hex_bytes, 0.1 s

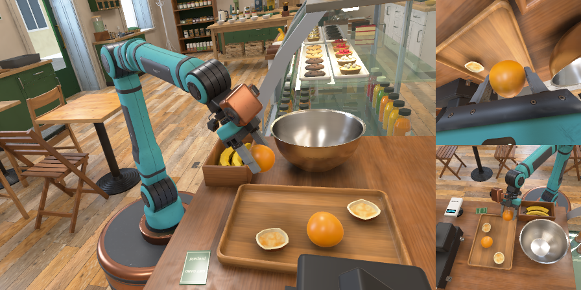R 56 363 612, 46 84 -28, 52 0 85, 66. Camera 1394, -6 45 89, 99 14 0

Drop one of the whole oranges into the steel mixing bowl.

7A99057A07F08757E470D
